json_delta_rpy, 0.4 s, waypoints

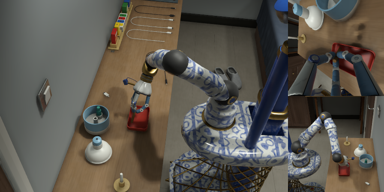R 458 -33 86, 30 54 -79, -39 -69 -62, 7, tips 0 -10 146, 10 6 146, -11 6 146. Base. Camera 406 1025 1257, 1 -70 -71, -100 -4 2

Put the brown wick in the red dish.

{"arm": {"position": {"x": -12.0, "y": -25.7, "z": -32.3}, "rotation": {"roll": 0.0, "pitch": -0.1, "yaw": -0.1}, "grip": 0.00, "thumb": {"thumb_x": 0.0, "thumb_y": 10.1, "thumb_z": -5.4}, "index": {"index_x": -13.3, "index_y": -7.6, "index_z": -8.3}, "middle": {"middle_x": 13.5, "middle_y": -6.2, "middle_z": -7.6}}, "base": {"forward": 0.0, "left": -0.2, "turn_left": 0.0}}
